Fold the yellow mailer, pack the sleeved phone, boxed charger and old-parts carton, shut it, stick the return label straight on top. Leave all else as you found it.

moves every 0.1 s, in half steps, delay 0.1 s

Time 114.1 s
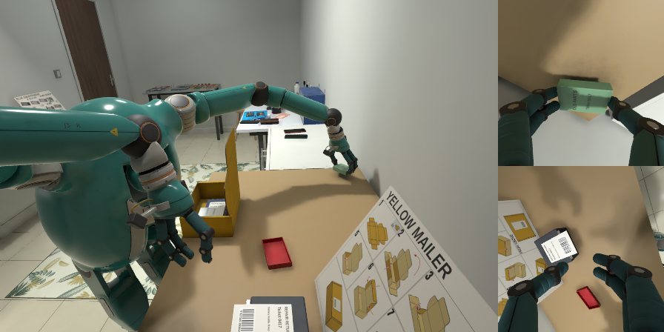C523 R471589354528595486415531543036t500473645i512526646m488526647e403515312 L592626528528595512450504586069t500547645i512461647m488461646e507546534

L453432440
L456440443
L473464465
L491488489
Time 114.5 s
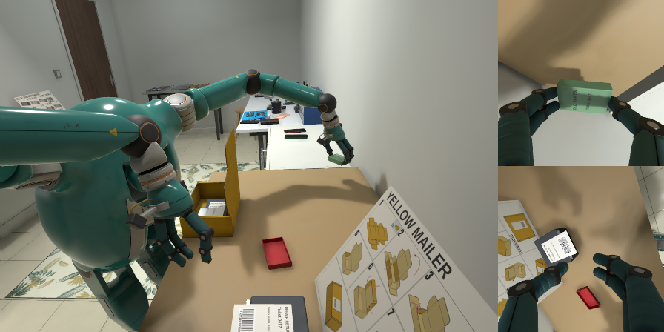C523 R471589354528595486415531543036t500473645i512526646m488526647e403515312 L583611516528595512450503586069t500547645i512461647m488461646e501535539

hold
hold
hold
B495501504
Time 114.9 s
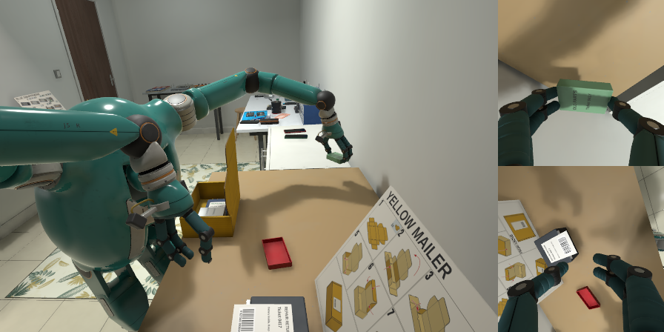C523 R471589354528595486415531543036t500473645i512526646m488526647e403515312 L582610515528595512450503586069t500547645i512461647m488461646e501535539

B485501510
B474502517
B464503523
B455504529
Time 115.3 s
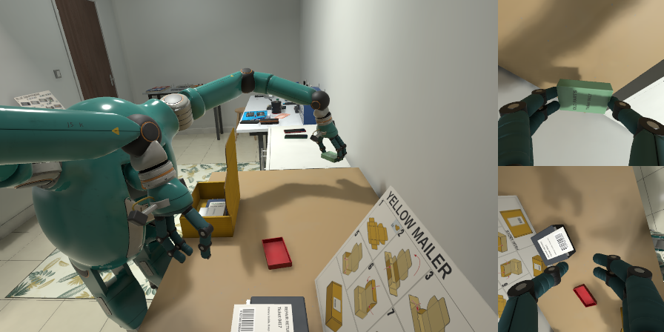C523 R469589359528595487414531541036t500473645i512526646m488526647e401515316 L576610522527595513447503585069t500547645i512461647m488461646e493535545

B448504534
B442504538
L497498499 B438504540
B434504542
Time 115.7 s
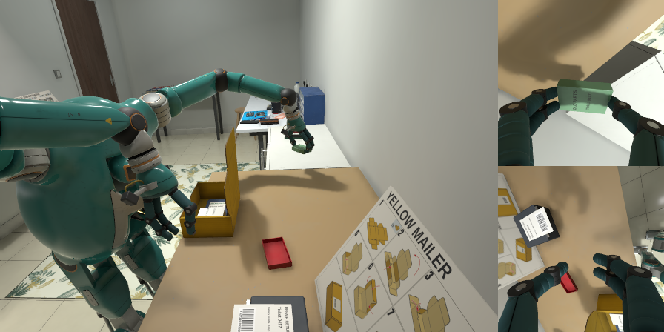C523 R458589378529595489411531532036t500473645i512526646m488526647e395515328 L547610551525595516439503579069t500547645i512461647m488461646e463535565

B434504543
B434504543
B437504542
B441504539
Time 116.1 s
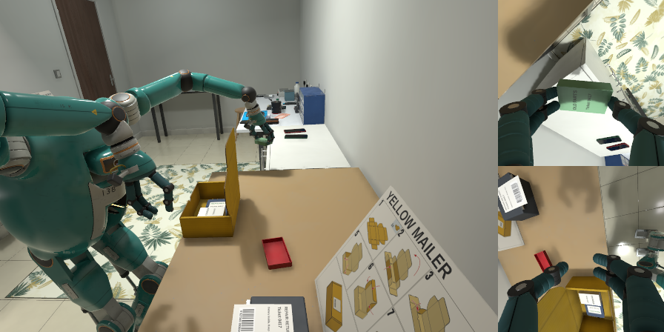C523 R439589400531595493407531520036t500473645i512526646m488526647e385515342 L506610584524595519429504571069t500547645i512461647m488461646e421535587

B447504535
B453503531
B461503525
B471503519
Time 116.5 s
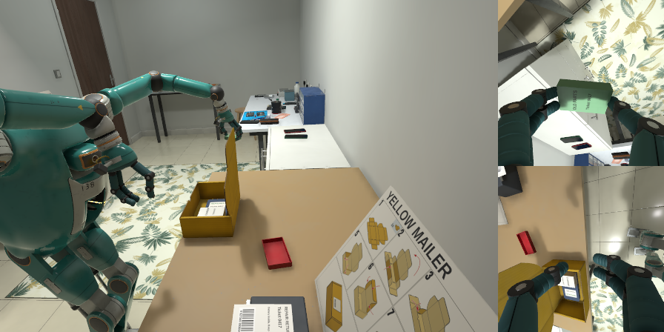C523 R423589417531595497406531510036t500473645i512526646m488526647e375515353 L469610607521595521422504562069t500547645i512461647m488461646e384535600

B481502512
B492500506
hold
hold
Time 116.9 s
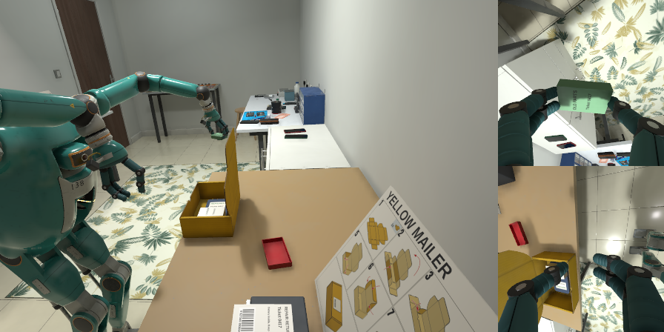C523 R416588423532595498405532506036t500473645i512526646m488526647e371515357 L454610614521595522419504559069t500547645i512461647m488461646e370535604

hold
hold
hold
hold
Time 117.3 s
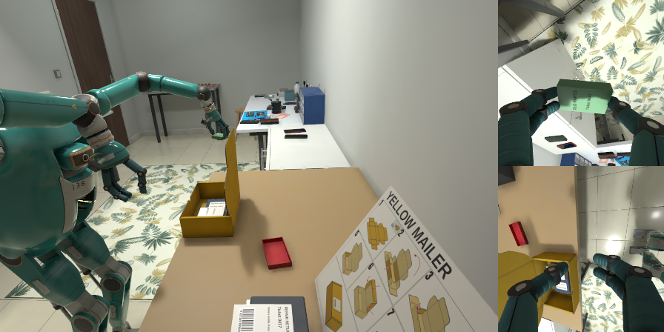C523 R417589423531595498405531506036t500473645i512526646m488526647e371515357 L455610614520595522419503559069t500547645i512461647m488461646e370535604

hold
L500500471500516500500
L502500441500532500500
L503500431500538500500
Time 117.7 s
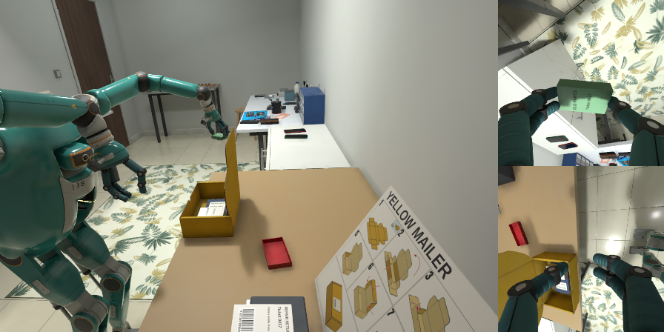C523 R417589423531595498405531506036t500473645i512526646m488526647e371515357 L455610611521595521422503563069t500547645i512461647m488461646e370535604

L504500433500538500500
L504500433500538500500
L503500431500538500500
L503500431498536501500
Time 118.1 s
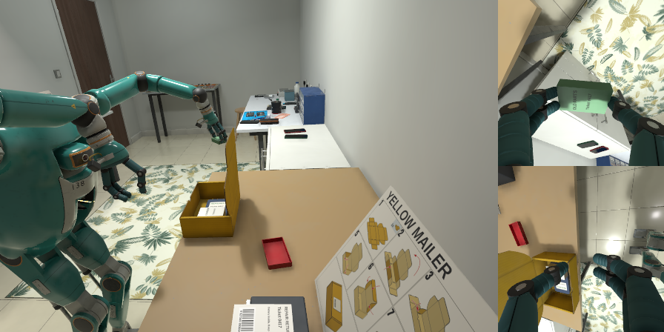C523 R417589423531595498405531506036t500473645i512526646m488526647e371515357 L455610596527595514443503582069t500547645i512461647m488461646e369534604

L504502433498536501500
L504502433499538498500
L504500433499538498500e514496493
L504500433500538500500
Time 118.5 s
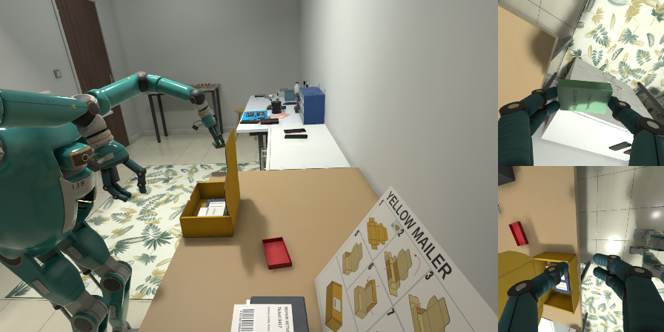C523 R417589423531595498405531506036t500473645i512526646m488526647e371515357 L456610581530595506469504595069t500547645i512461647m488461646e371535604

L504500433500538500500
L504500433498538501500
L503502431498536501500
L504502433500536500500
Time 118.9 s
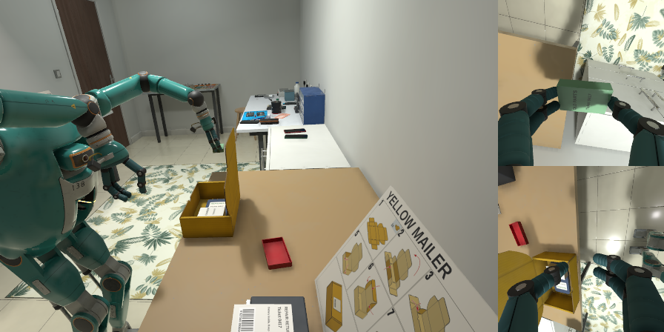C523 R417589423531595498405531506036t500473645i512526646m488526647e371515357 L457610566530595497497504600069t500547645i512461647m488461646e375535601

L504500433500538500500
L504500433500538500500
L504500433500536500500
L504500433500536500500e529504479
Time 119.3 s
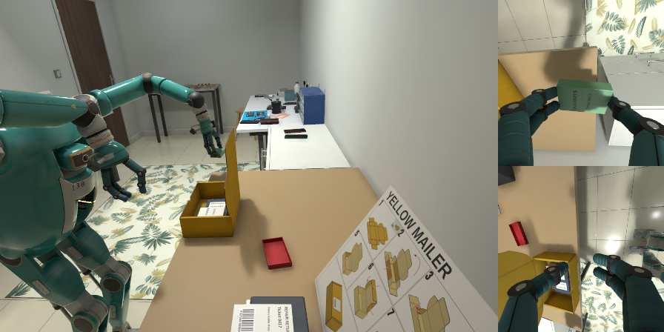C523 R417589423531595498405531506036t500473645i512526646m488526647e371515357 L457610551528595489525504597069t500547645i512461647m488461646e381537598

L506500432499538498500e531502475
L506500432497538499500e531506475
L505502435500536500500e535508470
L504502433500536500500
